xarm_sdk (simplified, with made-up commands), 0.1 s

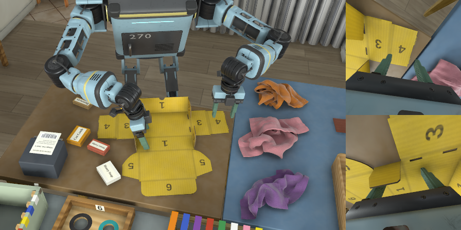R 575 -63 17, 2 25 -97, -100 6 0, 90. L 525 238 56, 5 -8 -100, 6 100 -7, 60. Camera 1501 -100 1033, -71 10 -70, 12 99 2
right.set_servo_cartesian([575.1, -63.1, 16.9, 180.0, 14.8, -93.7])
right.set_gripper_position(695)
left.set_servo_cartesian([524.7, 237.9, 55.7, -175.7, 2.9, 177.0])
left.set_gripper_position(466)

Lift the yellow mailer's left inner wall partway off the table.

right.set_servo_cartesian([574.4, -62.1, 12.0, 179.7, 14.8, -94.1])
right.set_gripper_position(694)
left.set_servo_cartesian([524.5, 237.8, 55.8, -175.8, 2.9, 176.9])
